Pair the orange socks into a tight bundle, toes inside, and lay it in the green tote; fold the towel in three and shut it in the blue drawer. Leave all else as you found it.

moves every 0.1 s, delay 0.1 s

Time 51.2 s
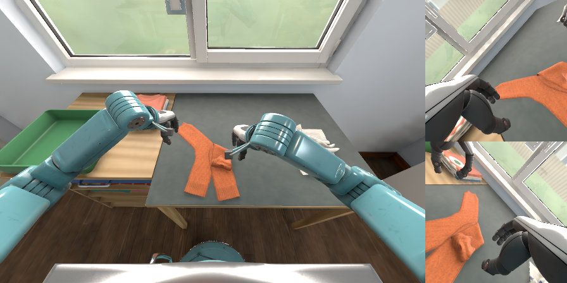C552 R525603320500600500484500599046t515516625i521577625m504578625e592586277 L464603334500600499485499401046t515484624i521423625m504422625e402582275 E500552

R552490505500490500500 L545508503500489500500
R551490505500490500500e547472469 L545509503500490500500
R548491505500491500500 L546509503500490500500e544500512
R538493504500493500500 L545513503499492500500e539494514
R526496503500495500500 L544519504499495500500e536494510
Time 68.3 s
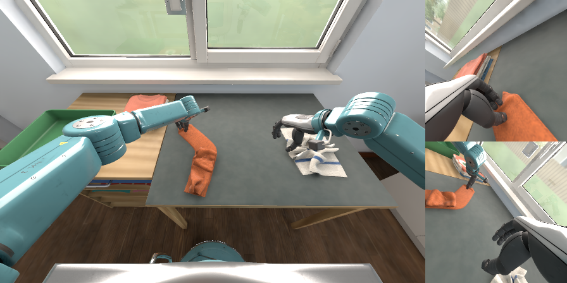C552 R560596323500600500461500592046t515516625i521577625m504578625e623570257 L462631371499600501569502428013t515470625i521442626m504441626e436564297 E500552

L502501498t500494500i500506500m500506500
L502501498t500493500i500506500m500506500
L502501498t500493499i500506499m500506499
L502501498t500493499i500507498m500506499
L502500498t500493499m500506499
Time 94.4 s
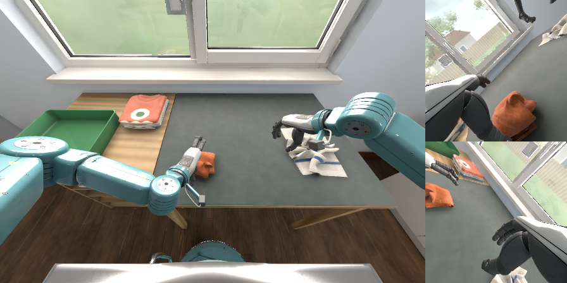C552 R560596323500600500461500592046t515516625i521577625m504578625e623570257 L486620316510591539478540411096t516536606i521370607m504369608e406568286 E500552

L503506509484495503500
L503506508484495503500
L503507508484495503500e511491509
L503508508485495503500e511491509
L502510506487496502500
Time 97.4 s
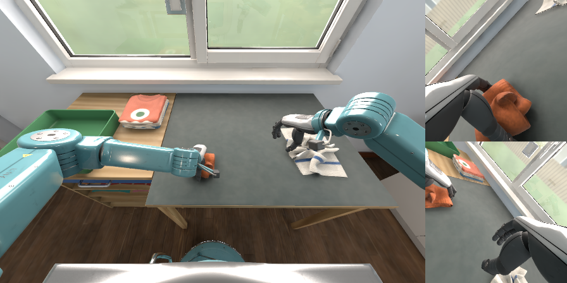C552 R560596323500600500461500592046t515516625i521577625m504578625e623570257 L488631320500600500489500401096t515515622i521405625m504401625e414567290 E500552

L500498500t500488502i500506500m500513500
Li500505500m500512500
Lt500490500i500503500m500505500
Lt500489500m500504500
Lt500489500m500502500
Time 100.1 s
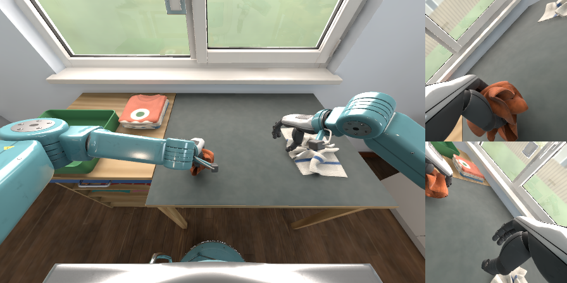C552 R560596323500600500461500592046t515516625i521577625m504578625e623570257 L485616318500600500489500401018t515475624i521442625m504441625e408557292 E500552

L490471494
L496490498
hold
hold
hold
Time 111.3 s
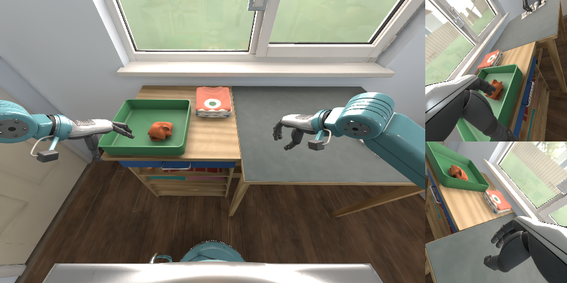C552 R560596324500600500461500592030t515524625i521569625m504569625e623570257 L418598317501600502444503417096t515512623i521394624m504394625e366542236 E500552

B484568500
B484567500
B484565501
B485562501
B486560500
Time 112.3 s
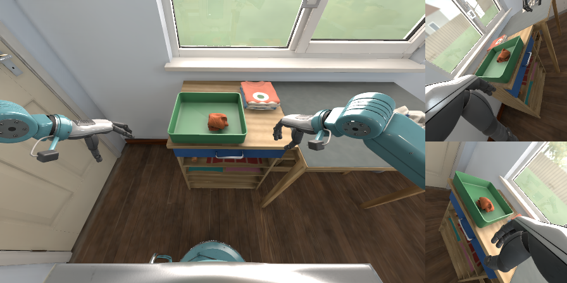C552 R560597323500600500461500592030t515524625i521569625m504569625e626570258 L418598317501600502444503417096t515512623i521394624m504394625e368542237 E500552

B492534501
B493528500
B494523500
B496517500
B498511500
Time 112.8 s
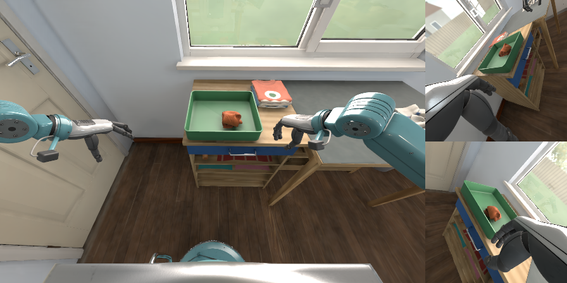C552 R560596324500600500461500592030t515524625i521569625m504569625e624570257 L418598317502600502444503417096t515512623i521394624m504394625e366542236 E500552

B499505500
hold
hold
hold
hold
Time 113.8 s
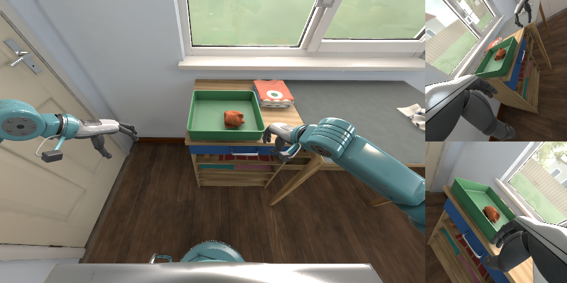C552 R551608327498599512478487597030t515524625i521569625m504570625e617580257 L423598318502600503434504425076t515497625i521406626m504404625e366543239 E500552

R477541505515513501500 L521501500501510499500t500488500i500510500m500512500
R479542504516511501500 L521501500501510500500t500494500i500511500m500512500
R483542504517509501500 L519501500500509500500t500496500i500510500m500505500
R489541505518506501500e478524474 L513501500500506500500t500498500i500504500m500505500
R494540506519504501500e482518476 L508501500500503499500i500503500m500504500
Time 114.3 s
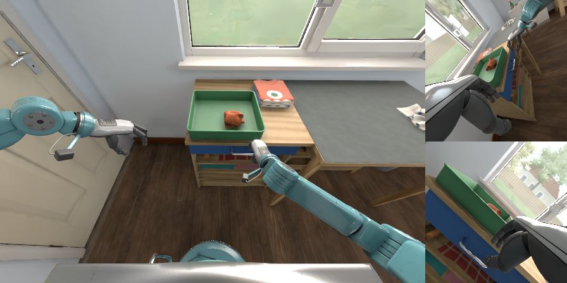C552 R540632332500590543500457590030t515524625i521569625m504570625e600602245 L434599318503600503422504438050t515486625i521422626m504420626e368545247 E500552

R499538507519502500500 L504500500i500504499m500502499
R502536509519500499500 Lt500487498i500510498m500505499
R504534513520500499500 Lt500498500i500502500m500501500
R504532517519500499500e476510504 Lt500501500i500497501
R503528519516499499500e478506517
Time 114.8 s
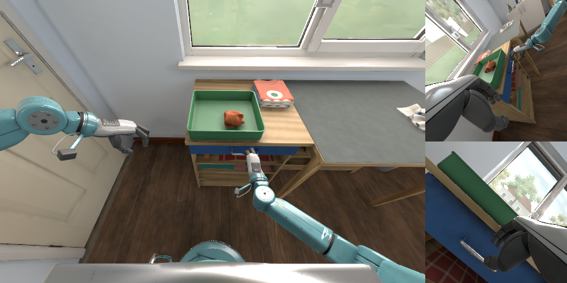C552 R541651339501570571501429570030t515524625i521569625m504570625e588609239 L435599318504600503421505438040t515481624i521426625m504424625e369546248 E500552

R503524521513499500500e478502525 Li500497500
R502522521508500500500e478501526
R501519522
R501518521
R501516519500500500500
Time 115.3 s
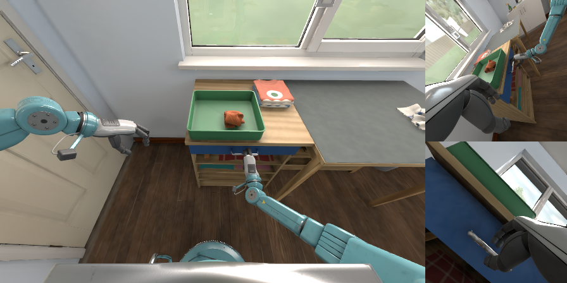C552 R542662351501561580500420561030t515524625i521569625m504570625e577609252 L435599318504600503421505438044t515483624i521423625m504424625e369546248 E500552

R501510512
hold
hold
hold
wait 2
Rt500506500i500495500m500495500
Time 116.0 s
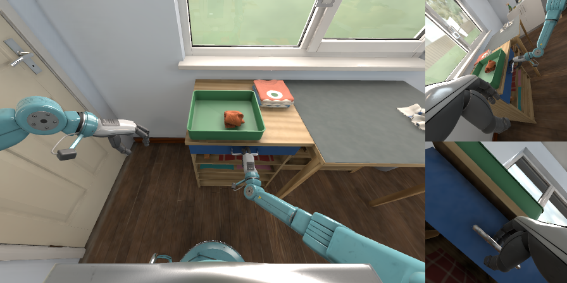C552 R542664354501561580500420561030t515524625i521569625m504570625e573608256 L435599318504600503421505438044t515483624i521423625m504424625e369546248 E500552

hold
Rt500506500i500495500m500495500
Rt500505500i500495500m500495500
Rt500505500i500495500m500495500
Rt500505500i500495500m500495500
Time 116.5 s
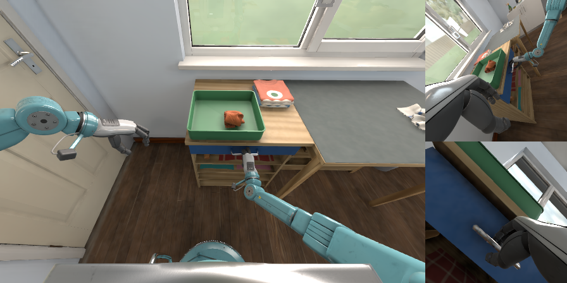C552 R542664354501561580500420561014t515533625i521562625m504562625e573608256 L435599318504600503421505438044t515483624i521423625m504424625e369546248 E500552

Rt500505500i500495500m500495500
Rt500505500i500495500m500495500
Rt500505500i500494500m500495500
Rt500506500i500500499m500494500
Rt500503499i500497499m500499499
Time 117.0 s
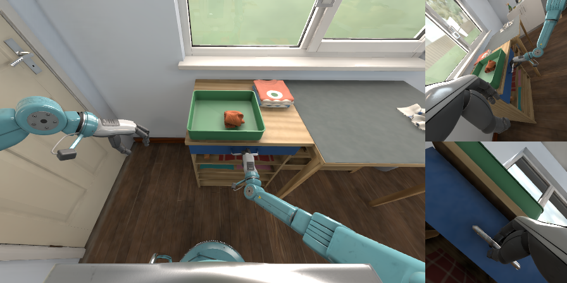C552 R542664354501560580500420560001t515540625i521557626m504554626e573608256 L435599318504600503421505438044t515483624i521423625m504424625e369546248 E500552

R500501499t501510496i499491497m500497498
Rt503523488i498481492m501493495
Rt505534479i498473486m501488493
Rt505535477i499471484m501488493 L500500500
R500499498t506533479
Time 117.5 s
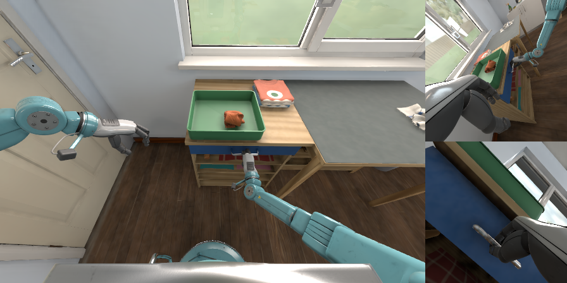C552 R542665354501561579500421561000t516547622i520555625m505551623e573608256 L435599318504600503421505438044t515483624i521423625m504424625e369546247 E500552

R499498496
R499498494
R499498486t504532479
R499498474
R498498461
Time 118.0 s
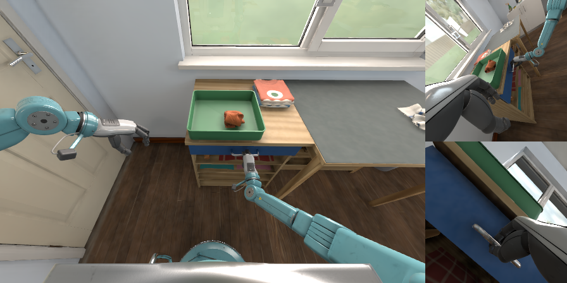C552 R542665351501561579501421561000t516547622i521555625m506551624e574608254 L435599318504600503421505438044t515483624i521423625m504424625e369546247 E500552

R498498451
R499498450
R499498450
R499498450t505532479i498473485
R499498449
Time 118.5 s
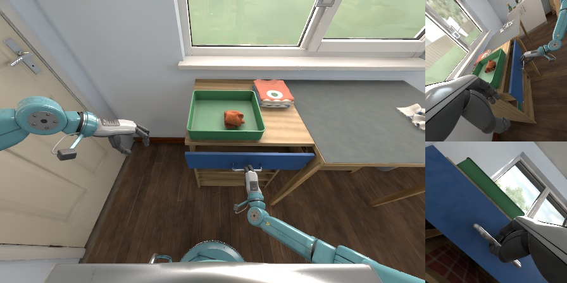C552 R542665325501561579501421561000t516547622i521555625m506551623e585611234 L435599318504600503421505438044t515483624i521423625m504424625e369546247 E500552

R499498449
R498498449
R498498449
R499498449
R499498449
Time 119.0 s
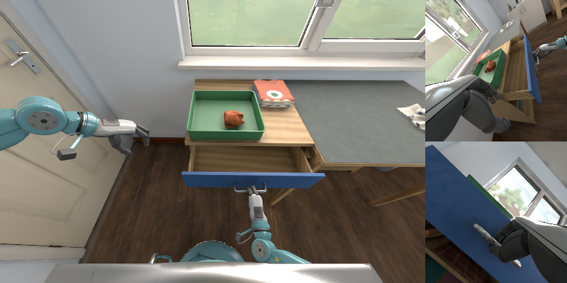C552 R542665302501561579500421561000t517547622i521554625m506551623e589609222 L435599318504600503421505438044t515483624i521423625m504424625e368546247 E500552

R498498449
R499498459
R499498478
hold
hold
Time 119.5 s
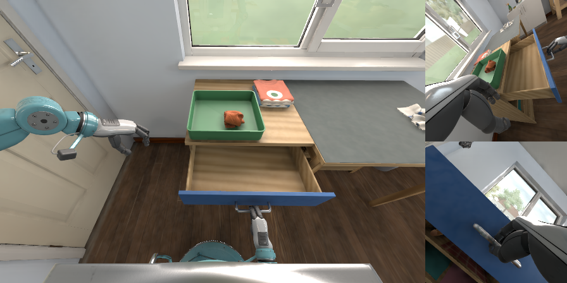C552 R542665284501561579500421561000t516547622i521554625m506550623e592607211 L435599318504600503421505438044t515483624i521423625m504424625e369546248 E500552

hold
Rt502518491i499486494m499495497
R499497499t500501500i500499500m500499500
Rt500499500i500501500m500501500
Rt500500499i499502500m501502500
Rt500500499i499502499m501502499
Rt500499499i500502499m501503499
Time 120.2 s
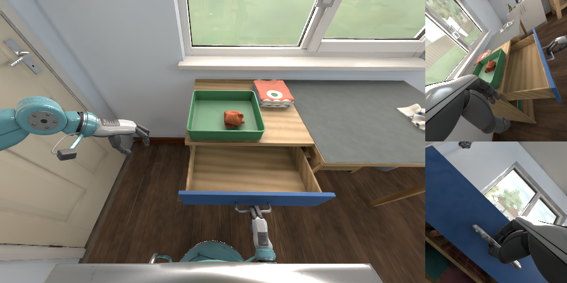C552 R542664284501561580500420561000t516543623i522556625m506552624e592607211 L435599318504600503421505438044t515483624i521423625m504424625e369546248 E500552

Rt500490501i500508500m500511501
Rt499479501i500514501m499518501
Rt499475501i500518501m498523501
Rt499483501m498515501
Rm498506501
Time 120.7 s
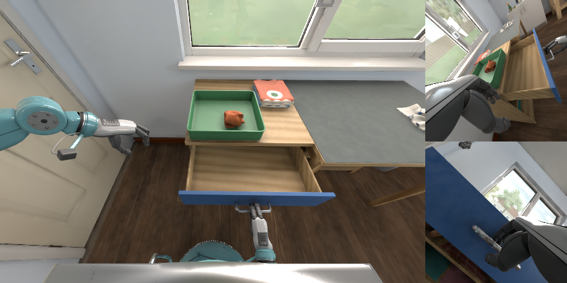C552 R542664284501561580500420561030t516525624i522570625m506571624e592606211 L435599318504600503421505438044t515483624i521423625m504424625e369546248 E500552

hold
hold
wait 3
R500499499
hold
R500499499
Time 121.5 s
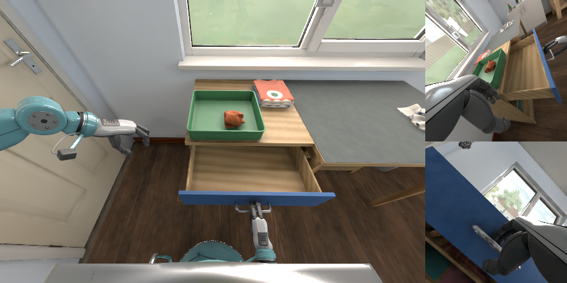C552 R542664284501561580500420561045t515517624i522577625m504577625e592606211 L435599318504600503421505438044t515483624i521423625m504424625e369546248 E500552

R500498499
R501493494499500500500
R502486487498500500500
R502481483496500500500
R502477485493500500500
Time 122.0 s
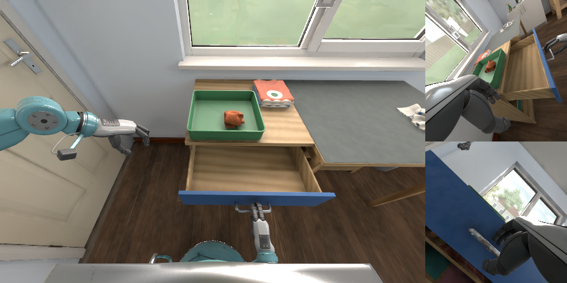C552 R542660280501562578500422562045t515517624i522577625m504577625e596603207 L435599318504600503421505438044t515483624i521423625m504424625e369546248 E500552

R503474491489499500500
R504473499485497500500
R503473505483497500500
R502473510482497500500
R501474514482497500500
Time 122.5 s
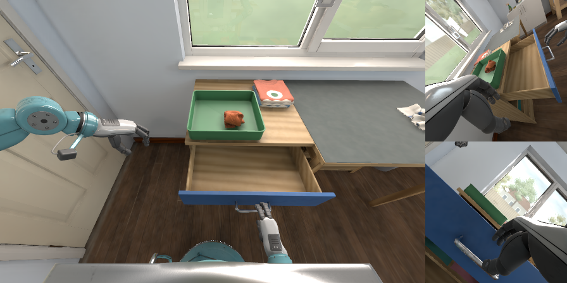C552 R544648277499578562498438578045t515517624i522577625m504577625e607595204 L435599318504600503421505438044t515483624i521423625m504424625e369546248 E500552

R501475517482497500500
R501477521483496499500e514496527
R502479525484494499500
R504482529484491498500
R506485533485489498500
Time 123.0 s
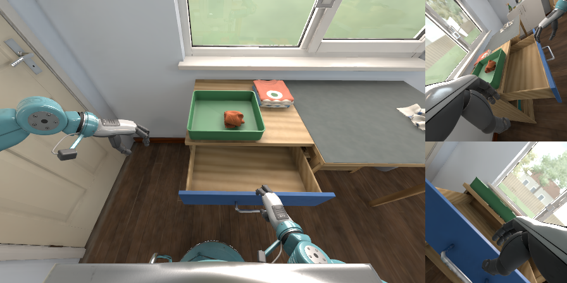C552 R545635288497595531489468594045t515517624i522577625m504577625e616590220 L435599318504600503421505438044t515483624i521423625m504424625e369546248 E500552

R508485536487487498500
R510483536489485498500
R513480533491484498500
R515477528493483499500
R517472523496483499500
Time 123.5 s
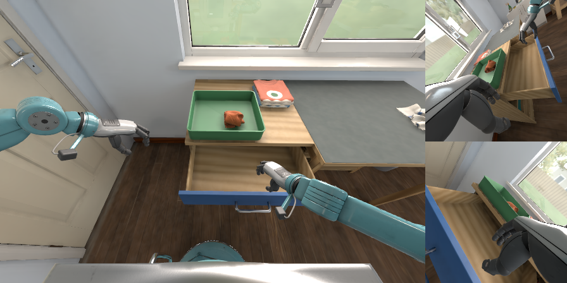C552 R550625305497599511463489592045t515517624i522577625m504577625e625577242 L435599318504600503421505438044t515483624i521423625m504424625e369546248 E500552

R519469518497482499500
R519467516498481499500
R520467516498482500500
R520467516498482500500
R520466516498481499500
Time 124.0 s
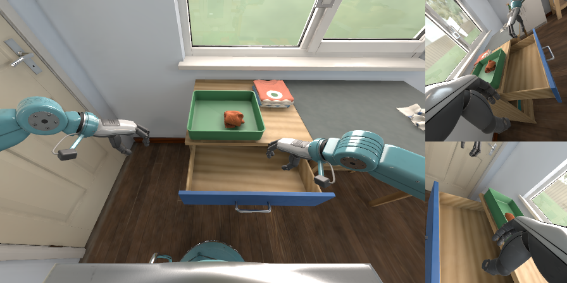C552 R560608315496600505434494575045t515517624i522577625m504577625e631559246 L435599318504600503421505438044t515483624i521423625m504424625e369546248 E500552

R514473512499485500500
R506487505499492500500
hold
R500501500500500500500
hold
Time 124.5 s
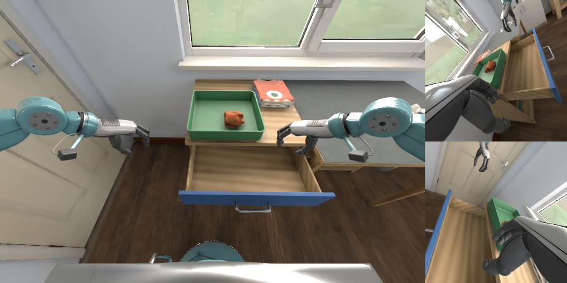C552 R565599319496600503422495563045t515517624i522577625m504577625e631557249 L435599318504600503421505438044t515483624i521423625m504424625e369546248 E500552

hold
B500499500
B501496500
B501492500
B502488500
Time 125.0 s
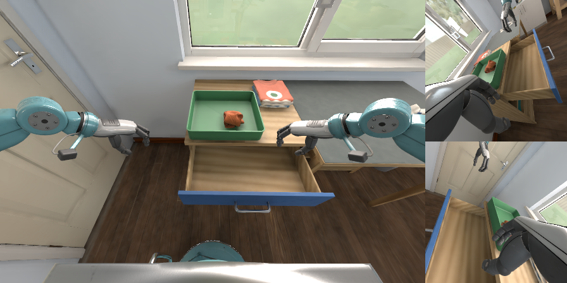C552 R565599319496600503422495563045t515517624i522577625m504577625e632557248 L435599318504600503421505438044t515483624i521423625m504424625e369546248 E500552

B502484500
R500500500 B503480500
B503476500
B504472500
B505468500
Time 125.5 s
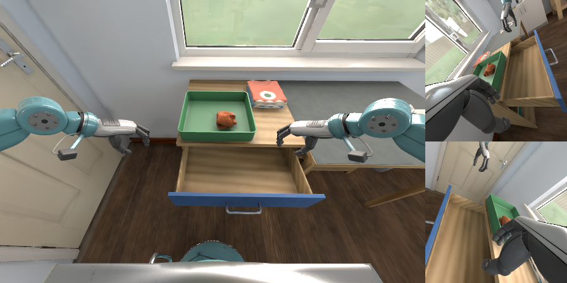C552 R565599319496600503422495563045t515517624i522577625m504577625e632557249 L435599318504600503421505438044t515483624i521423625m504424625e369546248 E500552

B505465500
B505461499
B506458499
B507455500
B507452500
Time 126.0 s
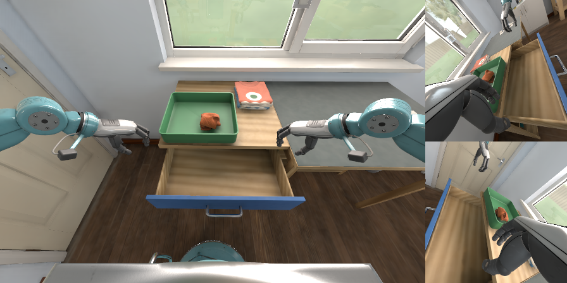C552 R565599319496600503422495563045t515517624i522577625m504577625e631557249 L435599318504600503421505438044t515483624i521423625m504424625e369546248 E500552

B508448500
B508445500
B508443500
B508441499
B509438499
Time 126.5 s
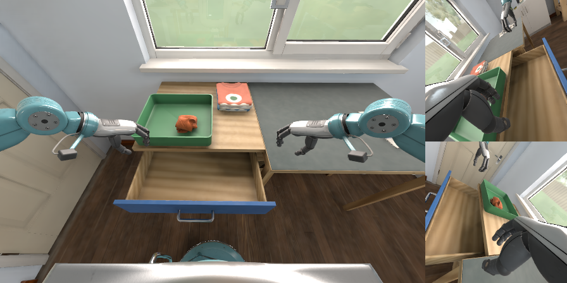C552 R565599319496600503422495563045t515517624i522577625m504577625e628557248 L435599318504600503421505438044t515483624i521423625m504424625e365546247 E500552

B510436500
B510434500
B510433500
B510431500
B510430499
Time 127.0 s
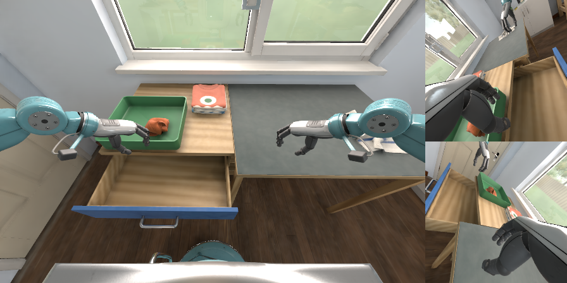C552 R565599319496600503422495563045t515517624i522577625m504577625e632557249 L435599318504600503421505438044t515483624i521423625m504424625e369546248 E500552

B510429499
B510428500
B510427500
B511426499
B511426499
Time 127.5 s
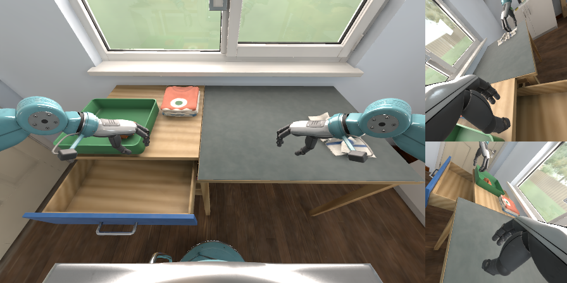C552 R565599319496600503422495563045t515517624i522577625m504577625e631557249 L435599318504600503421505438044t515483624i521423625m504424625e369546248 E500552

B511427500
B510427500
B510428500
B510428500
B511429499
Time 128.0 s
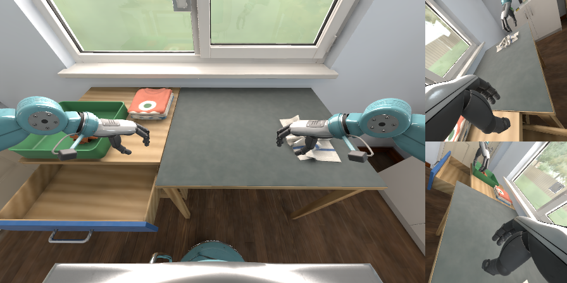C552 R565599319496600503422495563045t515517624i522577625m504577625e631557249 L435599318504600503421505438044t515483624i521423625m504424625e369546248 E500552

B510430499
B510432500
B510434500
B509435500
B509437499
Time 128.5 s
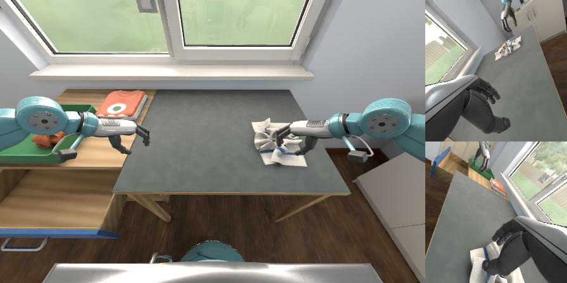C552 R565599319496600503422495563045t515517624i522577625m504577625e628557248 L435599318504600503421505438044t515483624i521423625m504424625e365546247 E500552

B509440499
B509442500
R499500500 B508444500
B507447500
B507450500
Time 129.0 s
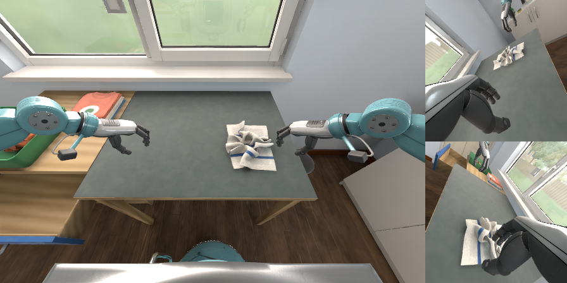C552 R565599319496600503422495563045t515517624i522577625m504577625e631557248 L435599318504600503421505438044t515483624i521423625m504424625e368546248 E500552

B507454500
B506457499
B506460499
B506463500
B505467500
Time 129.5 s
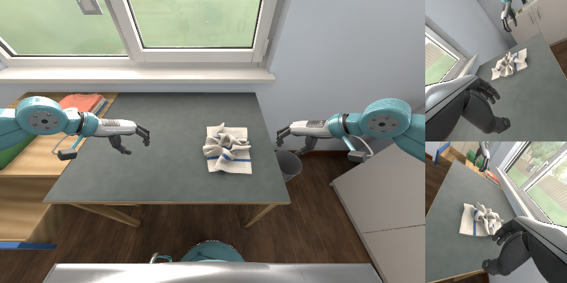C552 R565599319496600503422495563045t515517624i522577625m504577625e629557248 L435599318504600503421505438044t515483624i521423625m504424625e366546248 E500552

B504471500
B503474500
B503478500
B503482500
B502487500
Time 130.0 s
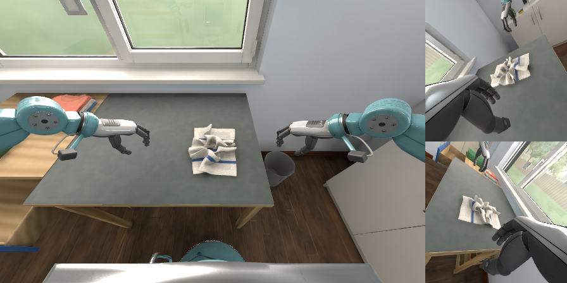C552 R565599319496600503422495563045t515517624i522577625m504577625e631557248 L435599318504600503421505438044t515483624i521423625m504424625e368546248 E500552

B501491500
B501494500
hold
hold
hold
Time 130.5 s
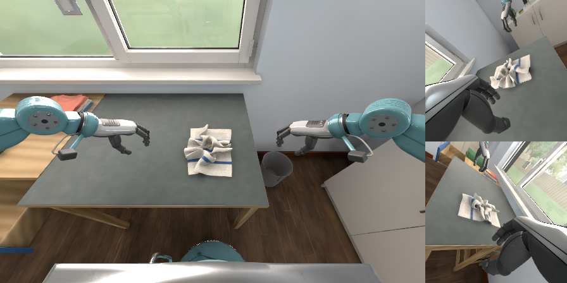C552 R565599319496600503422495563045t515517624i522577625m504577625e631557248 L435599318504600503421505438044t515483624i521423625m504424625e369546248 E500552

hold
hold
R486507514501494499500 L512507515501506501500
R471514529503489498500 L523514529503511502500
R465517536503486498500 L529518537503513502500
